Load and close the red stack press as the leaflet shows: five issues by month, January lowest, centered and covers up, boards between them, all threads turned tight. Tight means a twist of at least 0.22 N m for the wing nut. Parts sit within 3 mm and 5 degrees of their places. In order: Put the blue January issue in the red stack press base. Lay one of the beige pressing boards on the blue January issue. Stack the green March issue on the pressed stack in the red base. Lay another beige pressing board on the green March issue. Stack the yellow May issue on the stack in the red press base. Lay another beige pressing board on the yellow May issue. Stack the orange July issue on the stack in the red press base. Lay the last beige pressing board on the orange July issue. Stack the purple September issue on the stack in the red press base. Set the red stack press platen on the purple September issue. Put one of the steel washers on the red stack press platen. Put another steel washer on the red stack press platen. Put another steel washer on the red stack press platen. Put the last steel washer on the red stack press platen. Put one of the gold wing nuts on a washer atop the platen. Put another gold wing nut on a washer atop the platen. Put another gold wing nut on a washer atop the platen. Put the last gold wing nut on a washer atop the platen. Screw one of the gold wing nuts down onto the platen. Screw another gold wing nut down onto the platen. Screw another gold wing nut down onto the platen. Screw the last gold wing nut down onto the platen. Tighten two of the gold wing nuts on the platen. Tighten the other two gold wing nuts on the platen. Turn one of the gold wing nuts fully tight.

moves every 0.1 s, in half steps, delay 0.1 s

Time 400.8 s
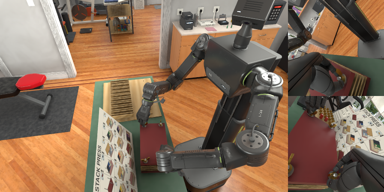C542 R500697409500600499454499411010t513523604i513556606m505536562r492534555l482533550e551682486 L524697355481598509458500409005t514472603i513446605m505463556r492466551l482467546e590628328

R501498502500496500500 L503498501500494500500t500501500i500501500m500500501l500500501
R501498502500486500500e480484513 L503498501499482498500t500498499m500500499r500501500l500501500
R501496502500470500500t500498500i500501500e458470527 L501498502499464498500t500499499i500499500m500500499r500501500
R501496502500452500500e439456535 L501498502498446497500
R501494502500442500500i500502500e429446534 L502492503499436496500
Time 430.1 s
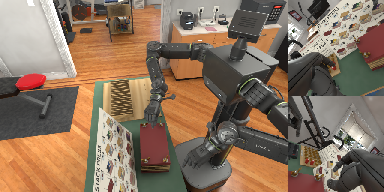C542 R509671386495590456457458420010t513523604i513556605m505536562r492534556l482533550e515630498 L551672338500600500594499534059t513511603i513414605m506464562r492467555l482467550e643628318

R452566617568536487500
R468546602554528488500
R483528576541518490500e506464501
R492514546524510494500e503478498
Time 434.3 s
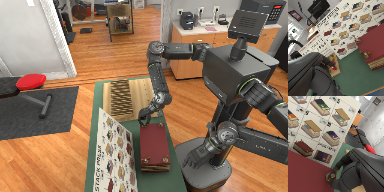C542 R499697409496598482402500518007t509526604i514555605m505536558r492534552l482533547e517622481 L551672338500600500594500534059t513511603i513414605m506464562r492467555l482467550e643628318

R502500503498520501500t503500500l500500501
R503500505498522501500l500500501e509482470
R505500504497532499500i499500500m500500501e513480458
R505500504499544498500l501500501e521470444
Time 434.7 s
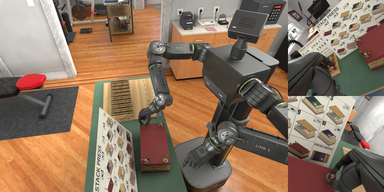C542 R499697409494598481404500529008t509525604i514555605m505536560r492534553l482533548e518620477 L551672338500600500594500534059t513511603i513414605m506464562r492467555l482467550e643628318

R505500504500552500500m500500501r500500501e526472433
R502498503500498500500e498506501
Rt506499501e491514523
Rt506500501
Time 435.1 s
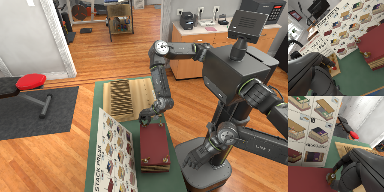C542 R499697408490598482412500547008t507526603i513557606m505536561r492534554l482533549e520615470 L551672338500600500594500534059t513511603i513414605m506464562r492467555l482467550e643628318

hold
hold
R504500499500514500500m500500501e507492478
R506500498500526500500e513486465
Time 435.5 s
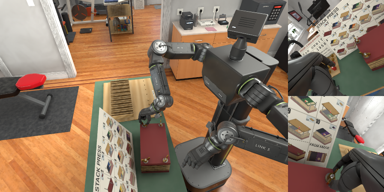C542 R499697409492598481408500539009t509524604i513556606m505536561r492534554l483533549e519617474 L550672338500600500594500534059t513511603i513414605m506464562r492467555l482467550e643628318

R506500498500524500500
hold
hold
hold
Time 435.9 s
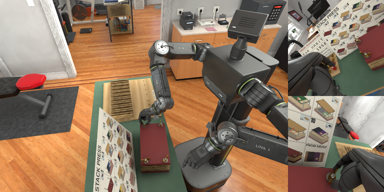C542 R499697408490598482413500549009t507526604i513558606m505536562r492534554l483533549e521615469 L550672338500600500594500534059t513511603i513414605m506464562r492467555l482467550e643628318

R504500502
hold
R504500502498506501500
R505500504498512501500e506496487
R505500504500514500500
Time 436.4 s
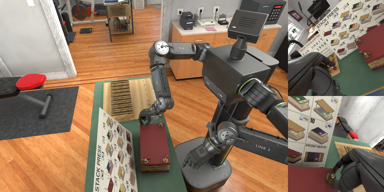C542 R499697408489598482414500550009t506526604i514558606m505536562r492534554l483533549e521615469 L550672338500600500594500534059t513511603i513414605m506464562r492467555l482467550e644628318

R505500504500510500500
hold
hold
hold
R503500505500490500500i499497499l500500501
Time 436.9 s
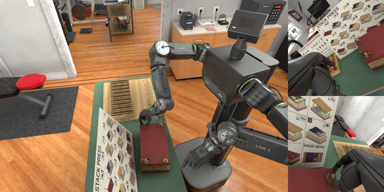C542 R499697408488598483416500554009t505526604i514558606m505536562r492534554l483533549e521614467 L550672338500600500594500534059t513511603i513414605m506464562r492467555l482467550e644628318

R504498507502478499500t507498501r500499501
R504498507502458499500t507496501i498498499e494486528
R502494506503442498500t506495501i499500500m500500501l500499501
R502486506505434497500t505495501e487492556
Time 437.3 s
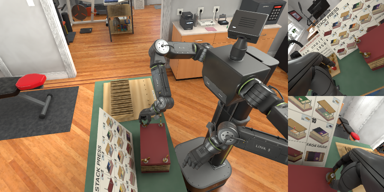C542 R499697409491598482410500544009t508525604i514558606m505536562r492534555l482533550e521613470 L551672338500600500594500534059t513511603i513414605m506464562r492467555l482467550e644628318

R502472511506436498500t504495500i499501499e488490565
R506452524507442500500t502491500i499507499
R511434543510446501500t500498500i499502499
R520418563514444503500t499495500i499506500
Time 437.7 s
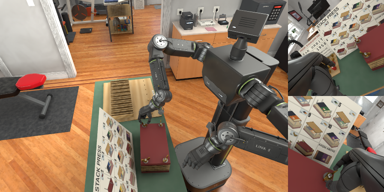C542 R499693410499599484400500507017t513519605i513561605m506536563r492533555l482532550e519610480 L550672338500600501594500534059t513511603i513414605m506464562r492467555l482467550e644628318

R524410577517442503500i500503500
R527408585517440503500t499492500i500508501e528452630
R526410583517442503500t500498500i501501500e533464631
R521426572514452503500t500494500i500505500e533474610
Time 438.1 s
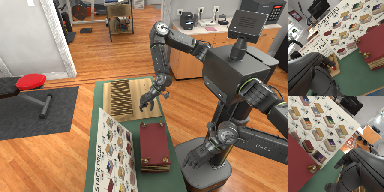C542 R503678422501600493404499474025t513513605i512566605m505536563r492533555l482532550e522600499 L551672338500600500594500534059t513511603i513414605m506464562r492467555l482467550e644628318

R516444554511464502500t500490500i500509500
R511468531t500485500i500515500
R505484516504490499500t500483499i500514500
Rt500486498i500512498
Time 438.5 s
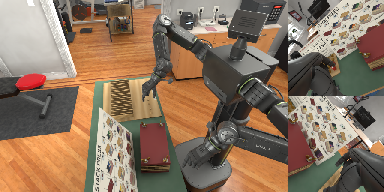C542 R506668432499600499413499451041t512503605i512577606m505536563r492533555l482532550e528596515 L551672338500600500594500534059t513511603i513414605m506464562r492467555l482467550e643628318

hold
hold
hold
hold
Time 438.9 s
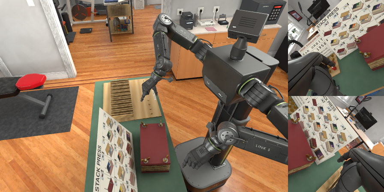C542 R506667432500600500413500450060t512490603i512588604m505536563r492533555l482532550e528596516 L550672338500600500594500534059t513511603i513414605m506464562r492467555l482467550e643628318

hold
hold
hold
hold
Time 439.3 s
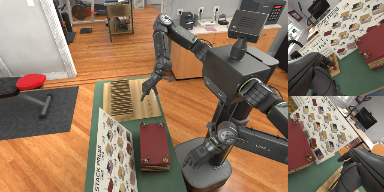C542 R506667432500600500413500450061t512489603i512589604m505536563r492533555l482532550e528596516 L551672338500600500594500534059t513511603i513414605m506464562r492467555l482467550e643628318

hold
hold
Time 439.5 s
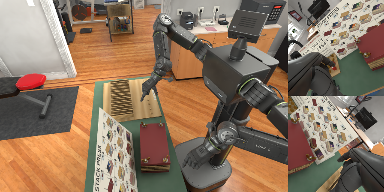C542 R506667432500600500413500450061t512489603i512589604m505536563r492533555l482532550e528596516 L551672338500600500594500534059t513511603i513414605m506464562r492467555l482467550e643628318

hold
hold
hold
hold
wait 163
done
